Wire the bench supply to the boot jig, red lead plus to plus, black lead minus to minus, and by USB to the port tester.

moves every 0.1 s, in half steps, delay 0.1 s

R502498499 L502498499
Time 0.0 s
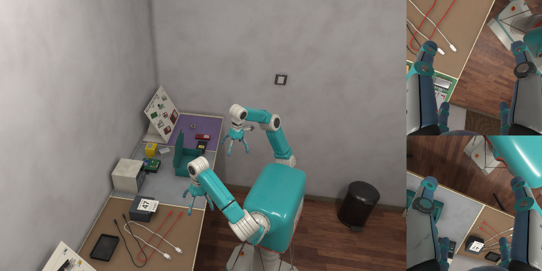C536 R547733550500600500451500413126t500427623i572500623m500572623r428500623e597717585 L498750466500600499548500588126t500573623i573500623m500427623r427500623e544732423

R502494499 L502494499
R502484499e506486495 L502484499e501490497
R504474498e510472493 L504472498e501476497
R505462497501500502500e509462496 L504462498e502464495
R504454498e503460492 L504454498e502460499
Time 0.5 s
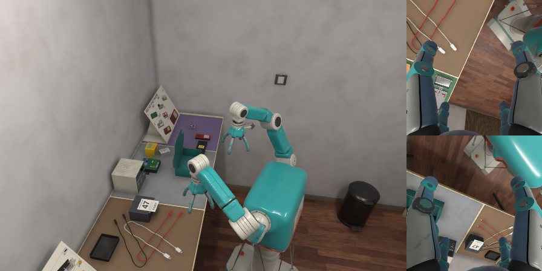C536 R547729549500600500451500413126t500427623i572500623m500572623r428500623e598714584 L498746466500600499548500588126t500573623i573500623m500427623r427500623e544729423

R500446500e504458480 L500446500501500502500e502456504
R500448500e508458476 L500448500e502456504
R502452499e508458485 L502454499e501458502
R502456499e506458490 L502458499e500458500
R500458500e505458491 L500456500e501458502
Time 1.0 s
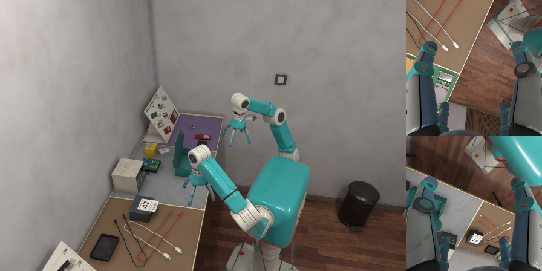C536 R547716549499600500451500413126t500427623i572500623m500572623r428500623e600703580 L498733466499600500548501588126t500573623i573500623m500427623r427500623e545717424

R500460500e502460499 L500458500e501458502
R500458500e504460494 L502458499e501458502
R500458500e501460497 L500460500e500460500
R502458499e503460496 L500458500e500458500
R500458500e505460493 L500458500e501458502
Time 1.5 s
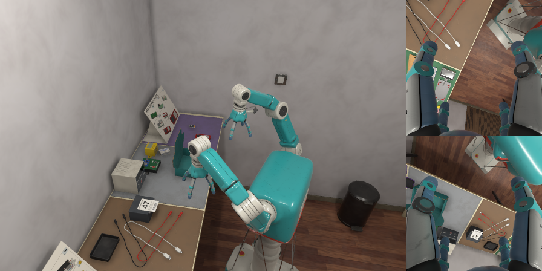C536 R547705549500600500451500413126t500427623i572500623m500572623r428500623e600692578 L498722466499600500548500588126t500573623i573500623m500427623r427500623e545706424

R500456500e505458491 L503456501e501458502
R502458499e502460499 L502458499e500458500
R502458499e501460497 L500460500e500460500
R500458500e501460497 L500460500499500498500e500460500
R500460500e498460501 L500458500e500458500
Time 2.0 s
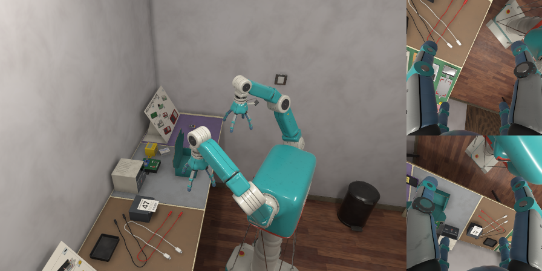C536 R547694549500600500451500413126t500427623i572500623m500572623r428500623e601681577 L498711466500600500548500588126t500573623i573500623m500427623r427500623e545695425

R500460500e499460503 L500458500e500458500
R500464500e496462511 L501464502e500462496
R500472500e502462513 L502472499e497466490
R500484500e503474507 L499484498e498482492
hold
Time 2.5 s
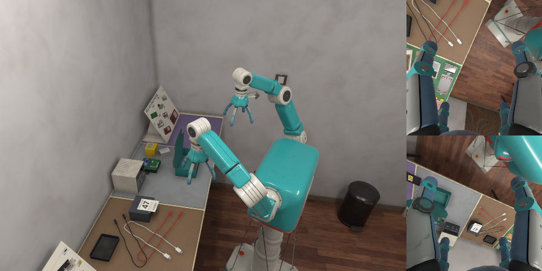C536 R546686550500600500451500413126t500427623i572500623m500572623r428500623e601670578 L498702466500600499548500588126t500573623i573500623m500427623r427500623e545684424

hold
hold
L503496501
hold
B504500500
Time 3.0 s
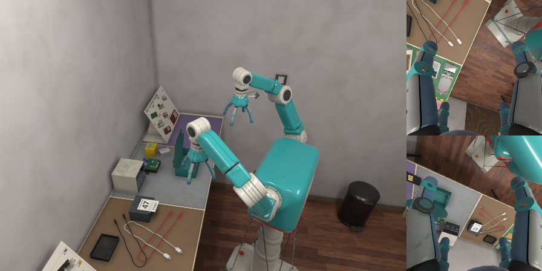C536 R547686549500600500451500413126t500427623i572500623m500572623r428500623e601669578 L498702466500600499548500588126t500573623i573500623m500427623r427500623e545683424

B514500500
R495498504499500498500 B527500500
R490500507 B540500500
B550500501
B556500501
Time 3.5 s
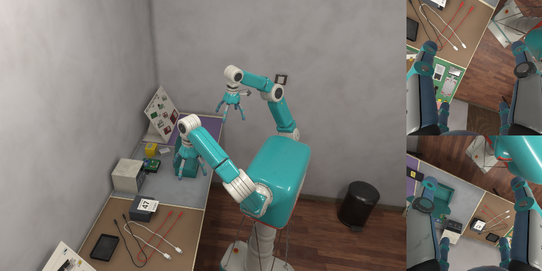C536 R534686556500600500451500413126t500427623i572500623m500572623r428500623e591670584 L486702473500600499548500588126t500573623i573500623m500427623r427500623e535683429

B558500501
B556500501
B549500501
B539500501
B526500501
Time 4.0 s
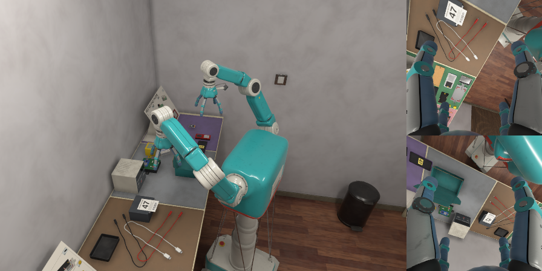C536 R509686571501600500451500413126t500427623i572500623m500572623r428500623e566670598 L460703487501600499548500588126t500573623i573500623m500427623r427500623e510683443

hold
hold
hold
hold
hold
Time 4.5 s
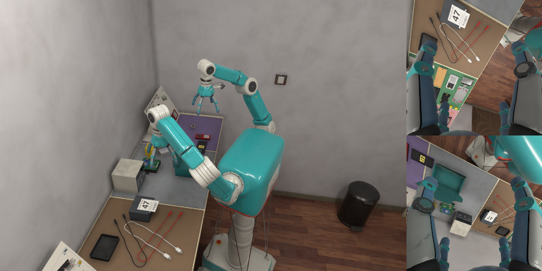C536 R506686572500600500452500413126t500427623i572500623m500572623r428500623e560670601 L457702488500600500548500588126t500573623i573500623m500427623r427500623e504683446

hold
hold
hold
hold
hold
